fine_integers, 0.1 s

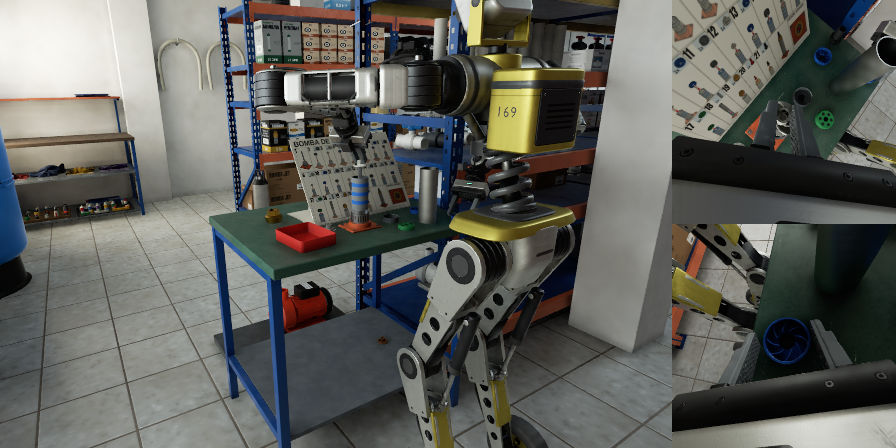R 317 -228 21, -22 67 -71, 95 31 0, 60. L 443 90 220, 32 -57 -76, -87 -49 0, 16. Base. Camera -651 853 426, 81 -50 -30, -53 -85 -2
31670,-22808,2106,-14299,-19773,-5948,6021,44283,8971,22030,22931,-13476,8494,1591,0,0,0

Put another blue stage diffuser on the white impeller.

31793,-22845,2106,-14322,-19757,-5912,4846,44351,9082,19350,23135,-13496,8174,919,8,0,1
